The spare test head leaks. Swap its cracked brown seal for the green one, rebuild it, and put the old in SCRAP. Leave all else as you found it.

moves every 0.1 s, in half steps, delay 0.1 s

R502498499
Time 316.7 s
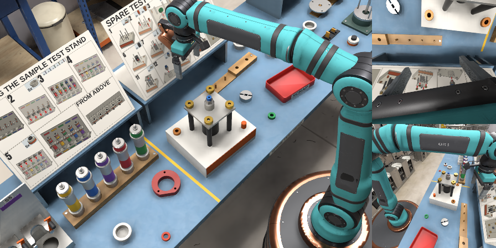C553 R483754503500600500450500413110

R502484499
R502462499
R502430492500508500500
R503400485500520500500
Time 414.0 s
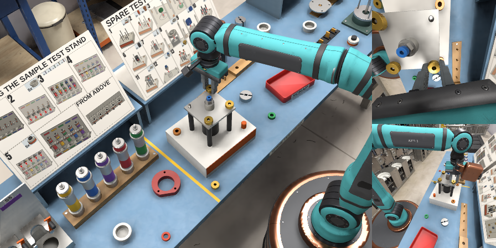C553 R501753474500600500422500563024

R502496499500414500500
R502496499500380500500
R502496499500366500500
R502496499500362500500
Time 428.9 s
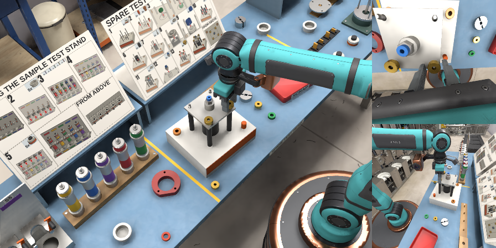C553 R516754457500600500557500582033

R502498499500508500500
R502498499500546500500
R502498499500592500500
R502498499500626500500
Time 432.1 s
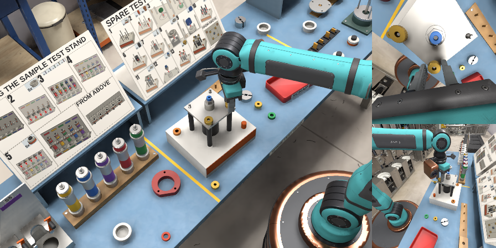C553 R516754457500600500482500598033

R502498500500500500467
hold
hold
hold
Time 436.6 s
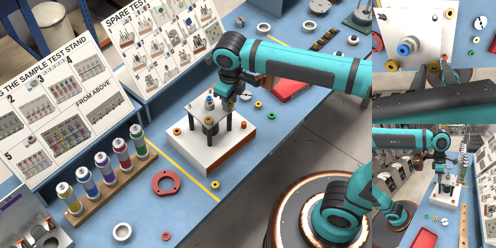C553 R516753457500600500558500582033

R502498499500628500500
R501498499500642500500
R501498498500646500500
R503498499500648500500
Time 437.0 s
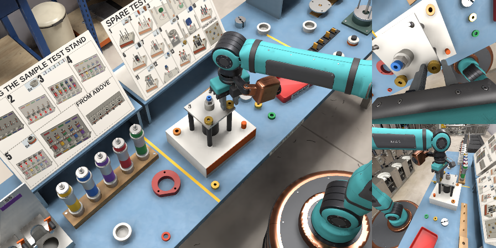C553 R516753457500600500593500536033

R502498498500650500500
R502498500500650500500
R502498499501648502500
R502498499499648503500
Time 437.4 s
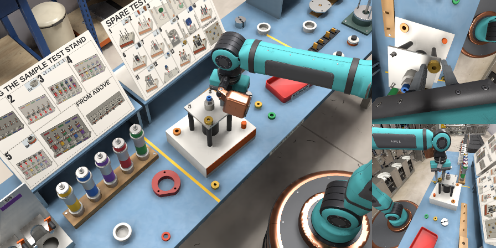C553 R516753457501600500589499455033

R502498499500648503500
R501498498499648502500
R503498499500648500500
R502498499502648501500
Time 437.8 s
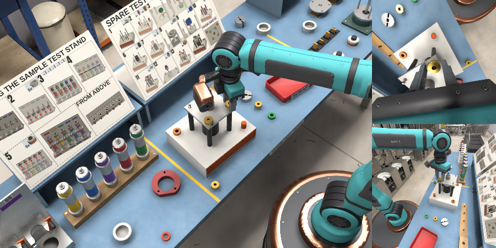C553 R516753457500600500527499404033

R502498498502650500500
R502498500502650500500
R502498499500648500500
R502498499501648502500
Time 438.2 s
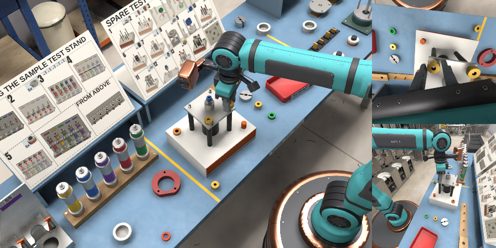C553 R516753457500600499447500415033

R501498499503648500500
R503498499503648499500
R502498501501648498500
R502498500500648500500
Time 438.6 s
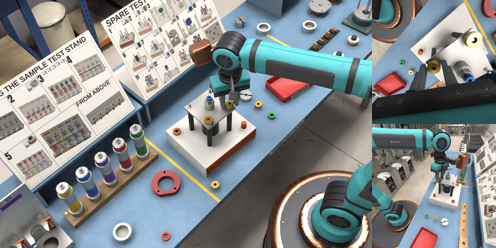C553 R516753457500600500402500483033

R502498498500648500500
R501498498502648499500
R502498499501650497500
R500498500500644497500
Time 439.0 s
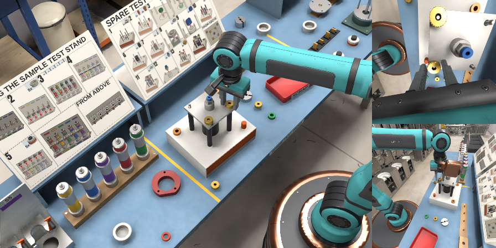C553 R516753457499600500421500561033

R500498500498612499500
R501498498500572500500
R503498499500536500500
hold
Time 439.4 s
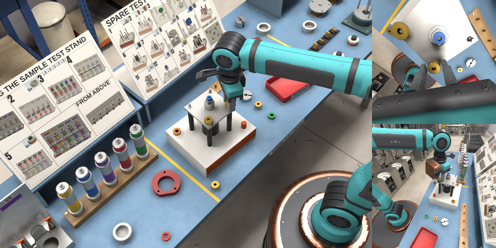C553 R516753457500600500477500597033

hold
R502498498500500500467
hold
hold
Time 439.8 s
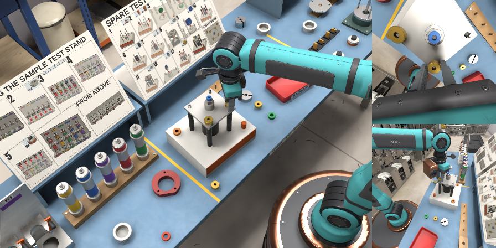C553 R516753457500600500483500599025

hold
R502498498500492500500
R502498498500454500500
R502498498500408500500
R502498499500372500500
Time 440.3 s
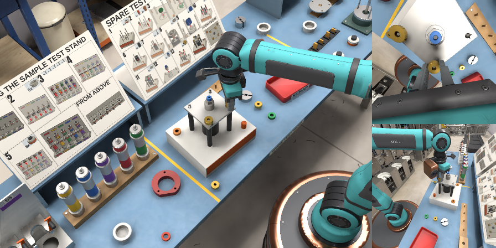C553 R516753457500600500477500597024

R501498498500358500500
R501498498500354500500
R501498499500352500500
R502498499500352500500
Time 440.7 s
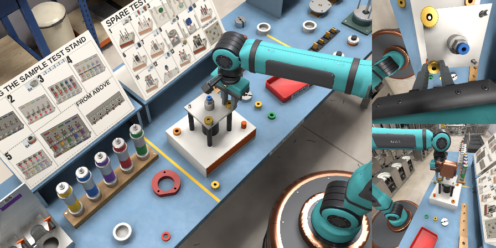C553 R516753457500600500417500556024

R502498499500352500500
R500498500500352500500
R500498500500350500500
R500498500500350500500
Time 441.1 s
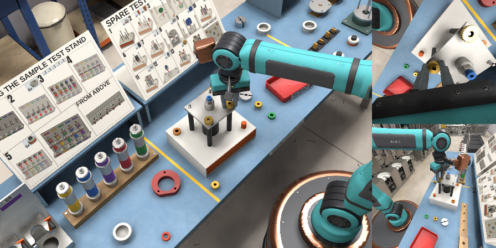C553 R516753457500600500403500477024

R500498500500350500500
R500498500500352500500
R500498500500352500500
R500498500500352500500
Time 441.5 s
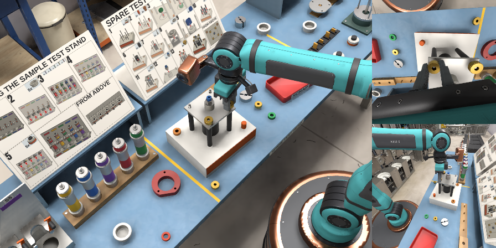C553 R516753457500600500452500412024

R499498498500352500500
R500498498500352500500
R500498498500352500500
R501498498500350500500
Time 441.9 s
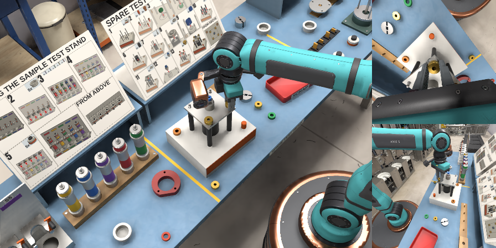C553 R516753457500600500533500405024

R501498498500350500500
R500498497500350500500
R501498497500352500500
R501498497500352500500
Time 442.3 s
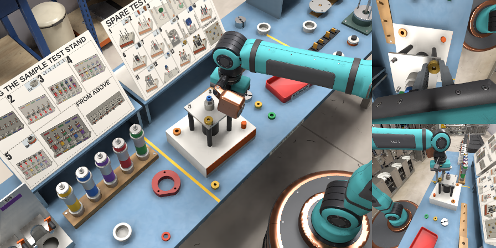C553 R516753458500600500592500461024

R500498498500352500500
R500498498500352500500
R500498498500358500500
R501498498500390500500
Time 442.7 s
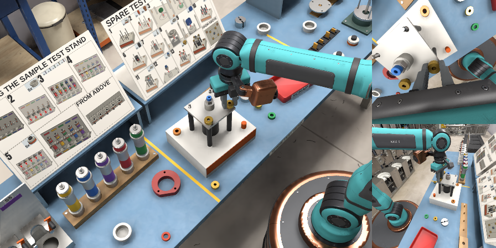C553 R516753458500600500591500542024

R501498498500428500500
R501498499500464500500
R502498499500484500500
hold
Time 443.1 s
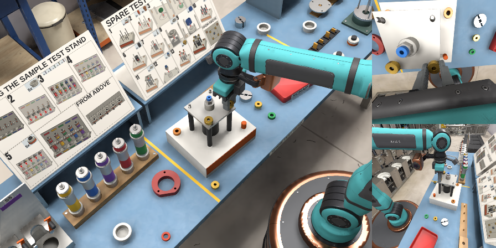C553 R516753458500600500559500580024

hold
hold
R502498499500500500515
R502498499500500500509
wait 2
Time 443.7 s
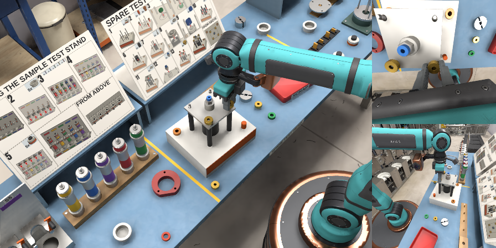C553 R516753458500600500557500582024

hold
hold
R502498499500508500500
R502498499500546500500
R502498499500590500500
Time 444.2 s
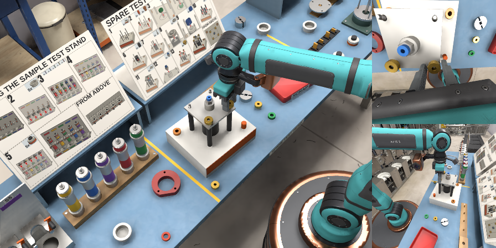C553 R516753457500600500558500582033

R502498499500626500500
R501498499500642500500
R501498498500648500500
R503498499500650500500
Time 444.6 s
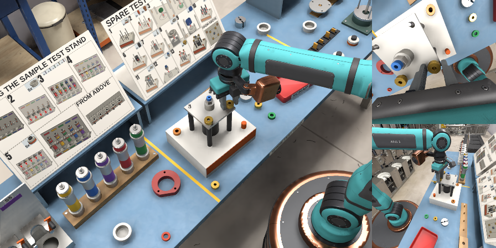C553 R516753457500600500593500536033

R502498498500650500500
R502498500500648502500
R502498499501648502500
R502498499501648502500
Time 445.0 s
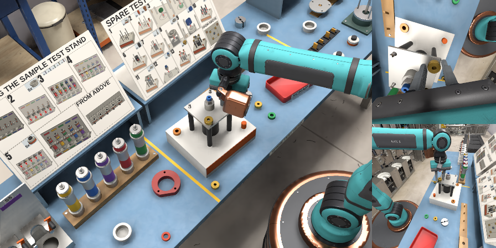C553 R516753457501600500589499455033

R502498499500648500500
R501498498499648502500
R501498498499648502500
R502496499501648502500
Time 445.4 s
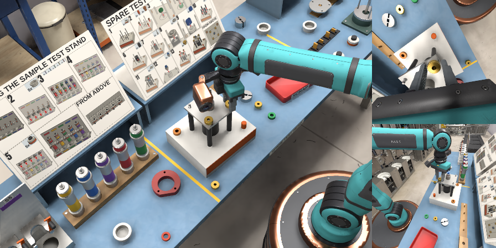C553 R516753457501600500527499404033

R502496498502648500500
R502498500502648500500
R502498499502650499500
R502498499500650500500
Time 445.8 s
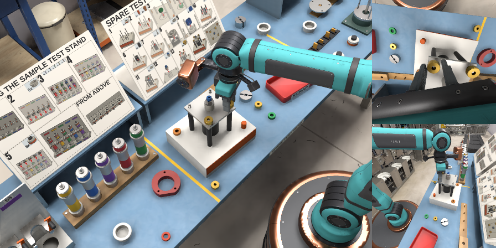C553 R516753457500600499447500415033

R501498499501650501500
R503498499502648501500
R503498499503648499500
R502498500500648498500
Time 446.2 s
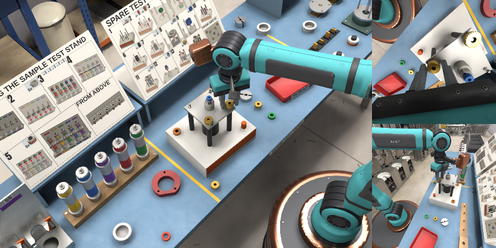C553 R516753457500600499401499483033

R502498500500648498500
R502498499500648500500
R502498499500648500500
R502498499502642499500
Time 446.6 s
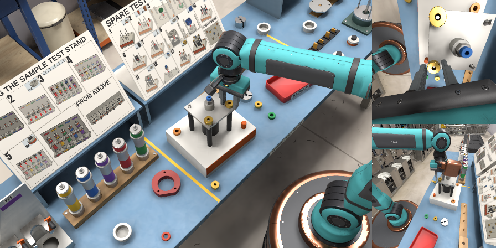C553 R516753457500600500421500561033

R501498498500610497500
R501498498499572497500
R501498498498536499500
hold
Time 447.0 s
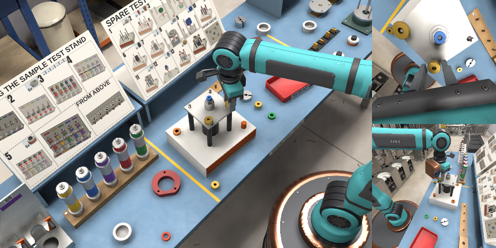C553 R516753457500600500476500597033

hold
R502498500500500500467
hold
hold
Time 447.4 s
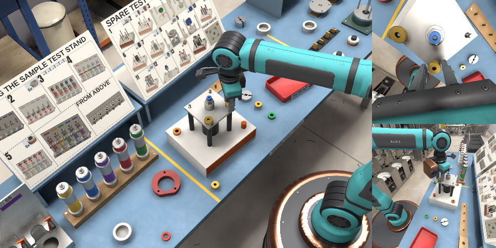C553 R516753457500600500482500598032

hold
R502498498500492500500
R502498498500454500500
R502498498500410500500
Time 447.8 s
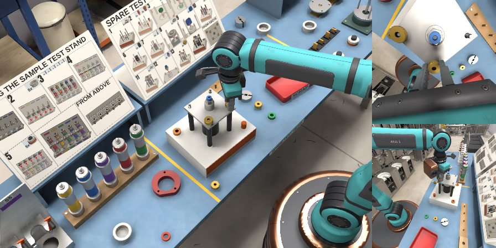C553 R516753457500600500480500598024

R502498499500374500500
R503498499502358501500
R503498499502354501500
R503498500501352501500
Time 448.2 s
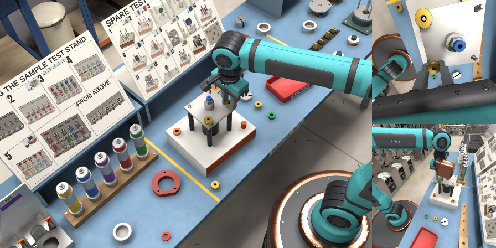C553 R516753457500600500424500564024

R502498499500352500500
R502498499501350502500
R500498500500352502500
R500498500500352502500
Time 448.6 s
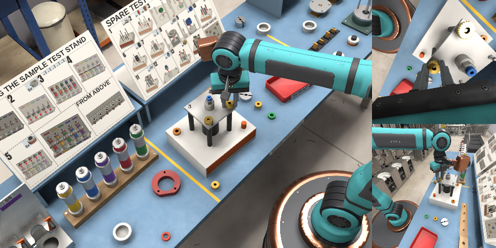C553 R516753457501600500401501487024

R500498500500352502500
R500498500499350502500
R500498500499350502500
R500498500498352501500
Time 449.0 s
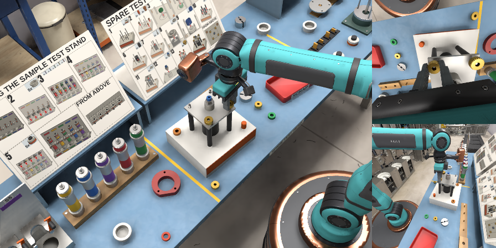C553 R516753457500600500443501418024

R500498500498352501500
R499498498498352501500
R500498498498350500500
R498498498498352500500
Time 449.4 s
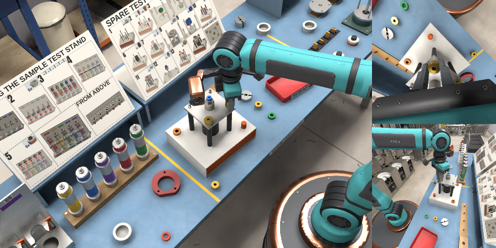C553 R516753458500600500523500403024

R499498497498352499500
R499498497498352499500
R500498497499350499500
R500498497499350498500
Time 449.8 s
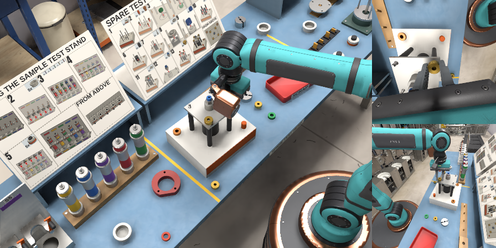C553 R516753458500600500587500451024

R501498497500352500500
R502498498500352500500
R500498498500352500500
R501498496500358498500
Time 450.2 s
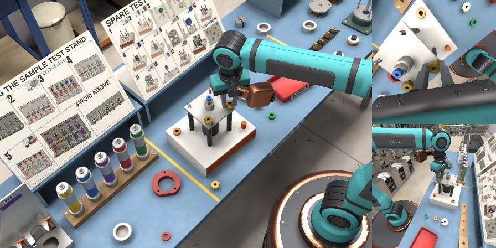C553 R516753458499600500595501532024

R502498496501390498500
R502498497500428500500
R503498497500464500500
R502498499500484500500
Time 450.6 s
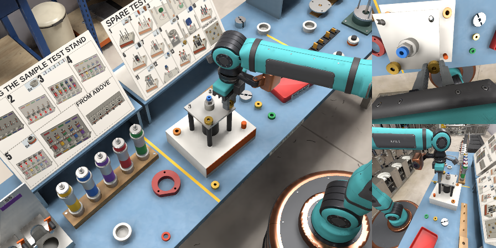C553 R516753458500600500561500579024

hold
hold
hold
R503498498500500500515
R503498498500500500509
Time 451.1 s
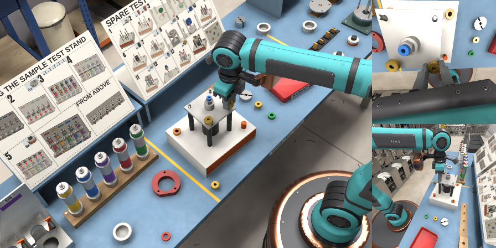C553 R516753458500600500557500582024

hold
R502498499
R500498500500508500500
R500498500500546500500
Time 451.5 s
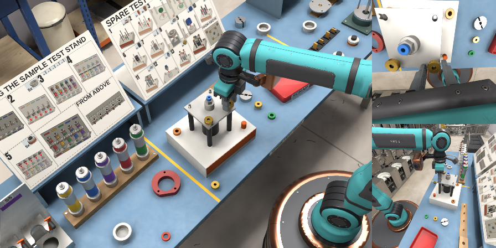C553 R516753457500600500557500582033

R502498499500592500500
R502498499500628500500
R501498499500642500500
R501498498500646500500
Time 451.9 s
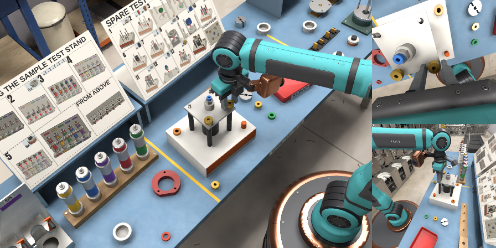C553 R516753457500600500584500554033

R503498499500648500500
R502498498500650500500
R502498500500650500500
R502498499499648502500
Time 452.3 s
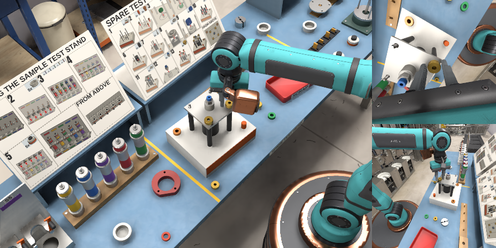C553 R516753457501600500597500475033

R502498499499648503500
R502498499500648503500
R501498498500648500500
R503498499500648500500
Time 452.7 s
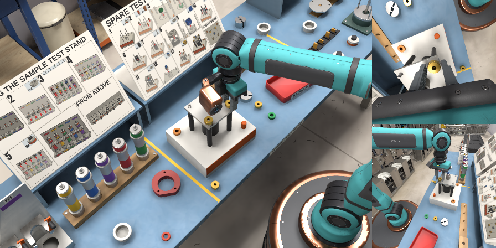C553 R516753457500600500546500411033

R502498499502648501500
R502498500502650500500
R502498500502650500500
R502498499500648500500
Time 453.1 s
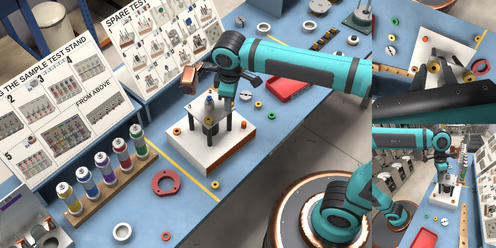C553 R516753457500600500466500406033

R502498499501648502500
R501498499503648500500
R501498498503648499500
R501498498501648498500
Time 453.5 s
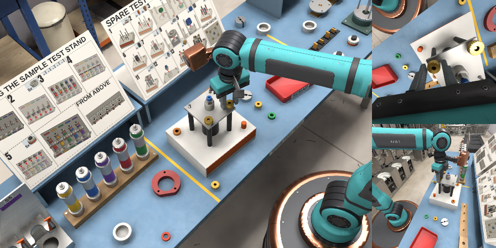C553 R516753457500600499407500463033

R502498498500644500500
R502498500500616500500
R502498499502582499500
R502498499502546499500
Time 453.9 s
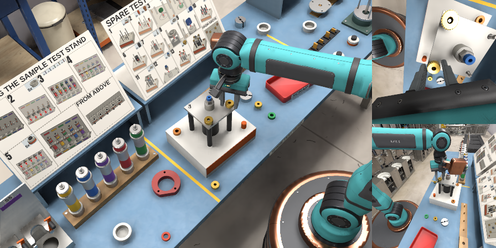C553 R516753457499600499408500540033

hold
hold
R502498499500500500467
hold
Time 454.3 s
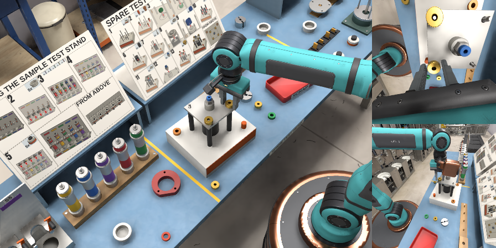C553 R516753457500600500418500558033

hold
hold
R502498499500494500500
R502498499500458500500
R502496499500416500500
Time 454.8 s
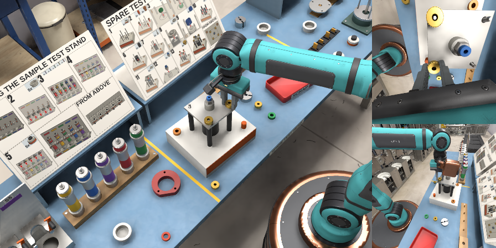C553 R516753457500600500418500557024

R502496499500382500500
R502496499500368500500
R502496500500364500500
R500496500500362500500
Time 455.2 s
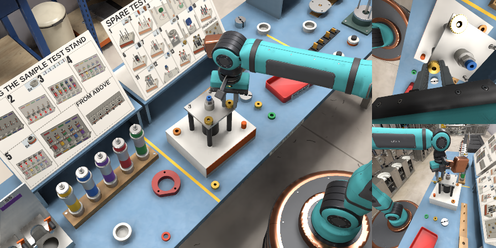C553 R516753457500600500400500506024

R500496500500362500500
R500496500500362500500
R500494500500362500500
R500494500500362500500
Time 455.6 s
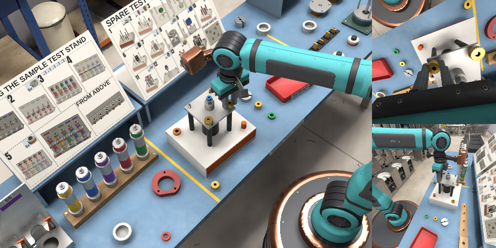C553 R516753457500600500424500435024

R500494500500362500500
R500494500500362500500
R499494498500362500500
R500494498500362500500
